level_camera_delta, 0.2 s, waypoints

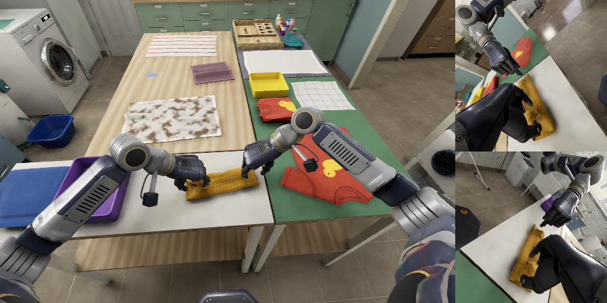R 85 541 367, -3 99 12, -97 0 -23, 25, tips 15 19 124, 15 74 125, 7 44 74, -10 40 66, -21 39 59. L -100 540 322, -3 99 13, -97 0 -24, 25, tips 15 -19 124, 15 -75 125, 6 -44 74, -10 -40 66, -22 -39 59. Base. Camera 620, 0 76 65, 100 0 0

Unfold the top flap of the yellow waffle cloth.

R480515515503500501485t500508499i501492499m500500499r500501499l500500500 L516514522503500501485t500492499i500507499m500500499r500500499l500500499 B500500500
